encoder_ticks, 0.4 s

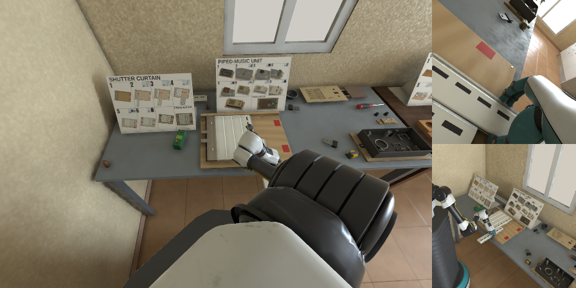R joints -17 33 95 5 -105 131, 192 -509 808, -4 1 -100, -63 -78 2, 53, tips 15 12 124, 23 80 126, 7 80 125, -10 43 56, -22 42 51. Torso joints 449. Base. Head -42 54. Camera 44 -54 1542, 44 -39 -81, -67 -74 0
1852,2421,3131,2101,858,3534,53,15,12,124,23,80,126,7,80,125,-10,43,56,-22,42,51,449,0,0,2048,1571,2663

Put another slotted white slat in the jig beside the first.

1884,2423,3097,2096,871,3518,38,16,26,123,23,73,125,7,73,124,-10,43,56,-21,41,52,449,0,0,2048,1571,2663
